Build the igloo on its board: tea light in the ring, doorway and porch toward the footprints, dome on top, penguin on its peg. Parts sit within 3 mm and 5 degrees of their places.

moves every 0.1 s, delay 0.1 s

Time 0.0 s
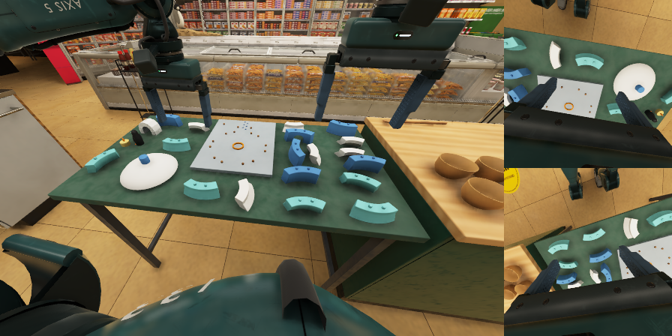C543 R545534316499600500402499520110e601493267 L461550345500600500402500520110e402508300 E512542

hold
R500497500 L500497500
R500490500e500491500 L500490500e500491500
R500483500e500482500 L500483500e500482500
R500480500e501478500 L500480500e500478500
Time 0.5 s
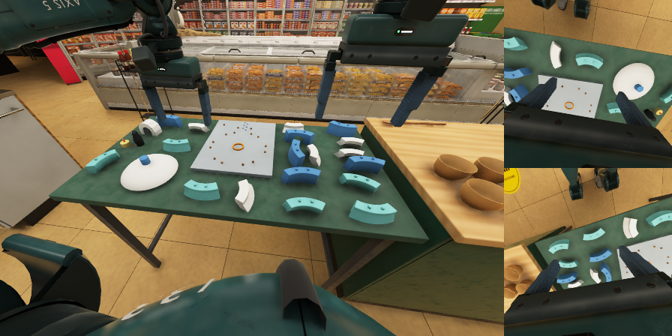C543 R545534316499600500402499520110e601494267 L461549345501600500402500520110e402509300 E512542

R500484500e501483500 L500484500e500483500
R500492500e500491500 L500492500e499491501
R500498500 L500498500
hold
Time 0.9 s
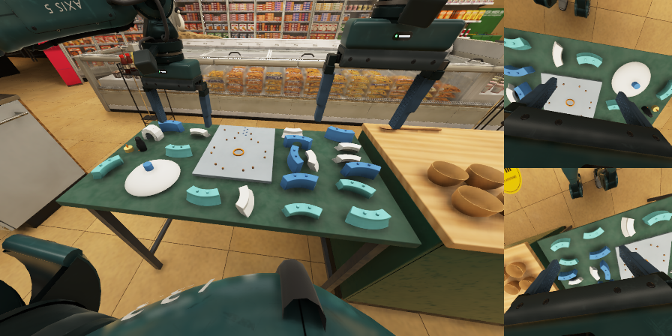C543 R545535316499600500402499520110e601493267 L461550345500600500402500520110e402508300 E512542

hold
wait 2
B504501502
B514505508
B526510516
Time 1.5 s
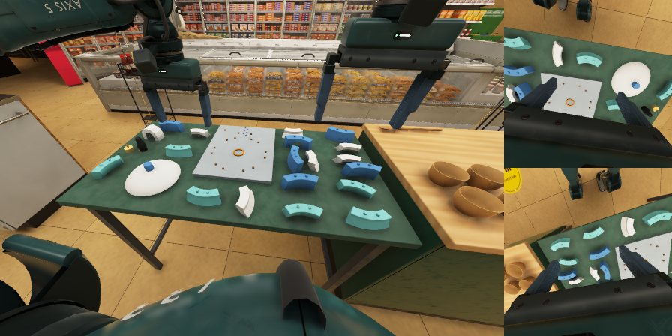C543 R545534316499600501402499520110e601493267 L461549345500600501402500520110e402508300 E512542

B537514523
B547517529
B554520533
B558522536
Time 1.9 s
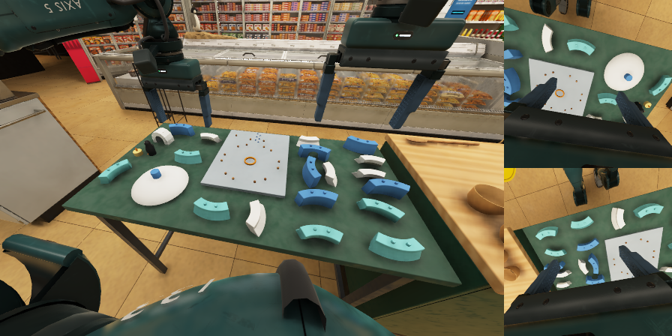C543 R545534316499600500402499520110e602493263 L461549345500600501402500520110e403508299 E512542

B559523536
B559523536
B555521534
B549519530
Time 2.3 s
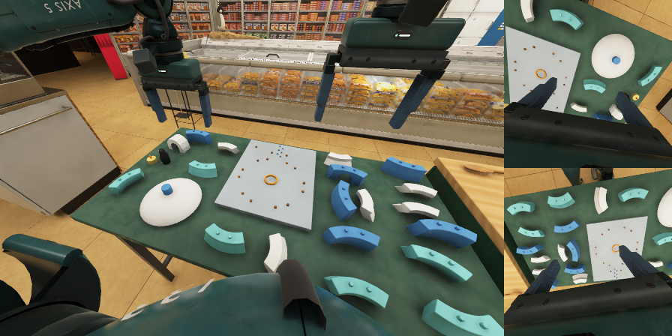C543 R545534316499600500402499520110e602493263 L461550345500600500402500520110e403508298 E512542

B539515524
B529511518
B517506511
hold
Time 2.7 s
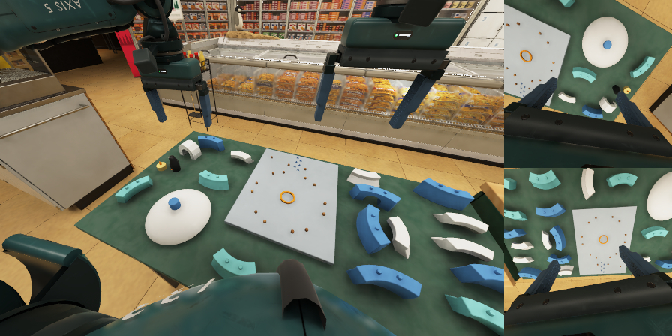C543 R545534316499600500402499520110e601493265 L461550345501600500402501520110e402508299 E512542

hold
B500500500
E490503
E470509
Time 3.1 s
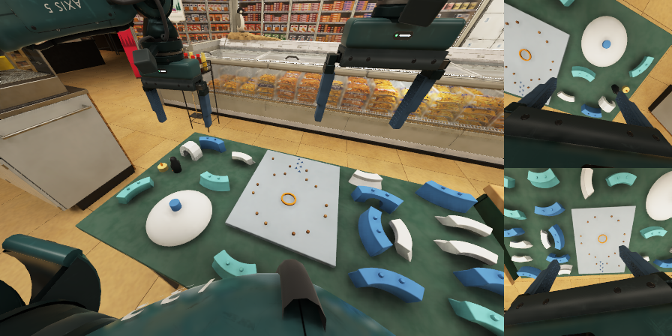C543 R545534316499600500402499520110e601493268 L460549345500600501402500520110e402508300 E512542

E453514
E452514
hold
hold
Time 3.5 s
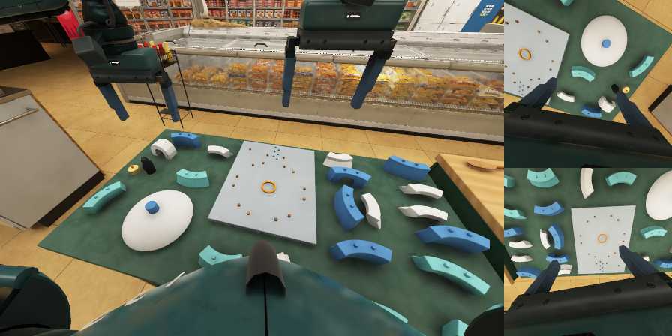C546 R529533323499600500400499503110e593492285 L441549337500600501400500502110e391507282 E502545

hold
hold
hold
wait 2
R503504502500503500460 L496503501500498500460
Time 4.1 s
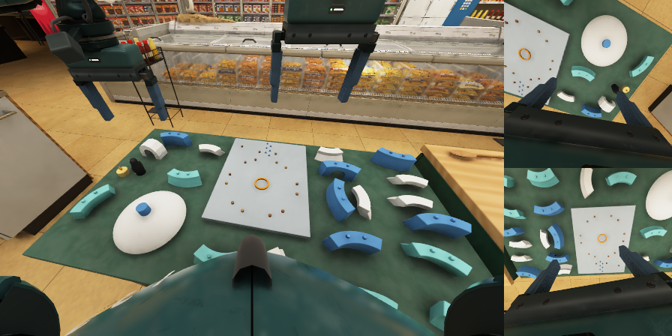C546 R526533324499600500400499500110e591491288 L438548335500600500400500499110e389507279 E500546

R507509504500507500460 L491508504500496500460
R516518509500515500460 L481517508500492500460
R523527514500522500460 L472525511500489500462
R528534517500527500468 L465531514500486500500
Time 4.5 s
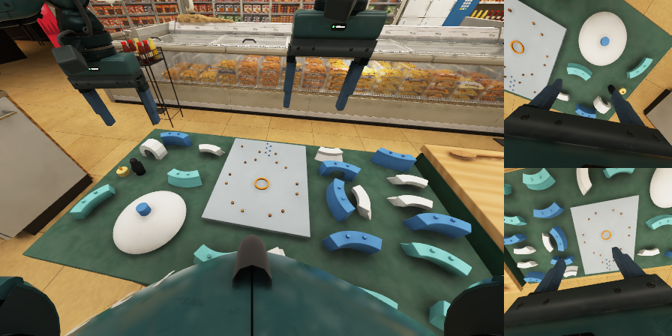C546 R531539327499600500401499516081e593493287 L432554337500600500400500490087e388509278 E500546

R531537519500529500500e517512497 L462534516500484500500
R532538520500531500500 L461535516500484500500
R532537519500531500500 L461534516500484500500e493513497
R532537519500530500500 L462534515500484500500e495511499
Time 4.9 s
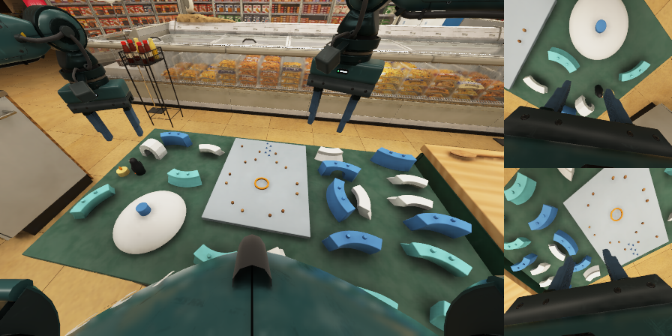C546 R544555335499600500418499557054e601499287 L415568344501600500405501468062e383516276 E500546

R533537519500531499500 L461534515500484501500
R532537519500531499500 L461534516500484501500
R532538520501531500500 L461534516501484500500
R532538520501530500500e510521503 L462534516501484500500
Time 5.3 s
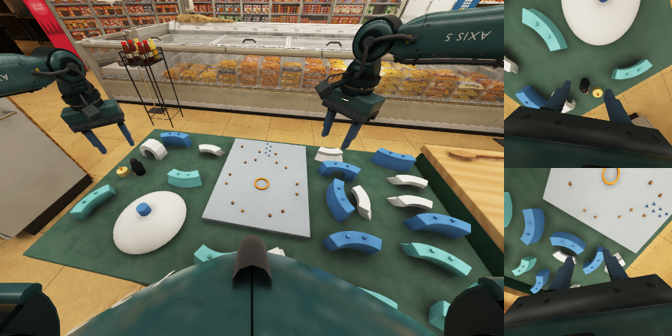C546 R558571344500600500452500588054e606505287 L398583350500600499416500446062e382522277 E500546

R532537519501530500500e508523505 L462533516500484501500
R532537519500531499500e508526505 L464532515500485501500
R532537520500530499500e506527506 L468528514501487500500
R530535518501528500500 L478519510501491500500
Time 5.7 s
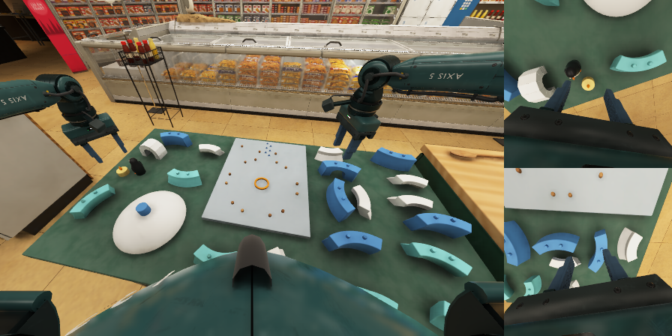C546 R572587352500600500497500600054e610515289 L382597356500600499431500428062e384529282 E500546

R526530516501525500500 L488511506500495501500
R518521511501518500500
R510512506501510500500 L499501501
R504505502500504499500 L500500500501500500500
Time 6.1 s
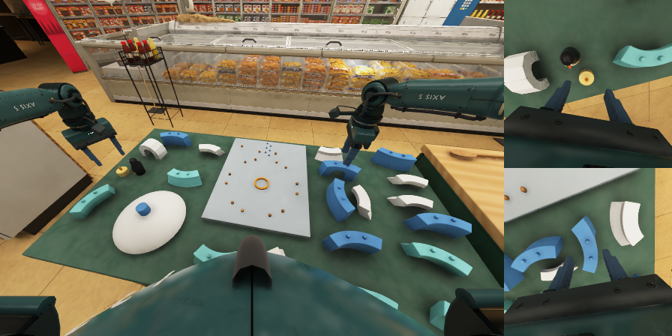C546 R582599358499600500529500596054e610523291 L378601359500600499436499423062e386532286 E500546

hold
L500500500
hold
hold
L500506500
